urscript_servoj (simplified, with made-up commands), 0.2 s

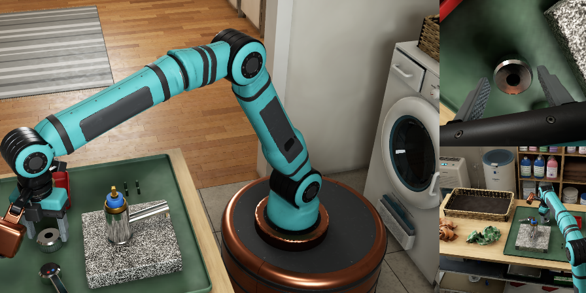R joints -5 23 78 0 80 -45, 879 71 890, 0 0 -100, -76 64 0, 68. Camera 1025 987 1712, -46 -69 -57, -83 55 1
servoj([-0.0864, 0.3947, 1.3545, 0.0010, 1.3914, -0.7845])
rq_move(98)

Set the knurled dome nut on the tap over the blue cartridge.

servoj([-0.0874, 0.3986, 1.3826, 0.0010, 1.3585, -0.7835])
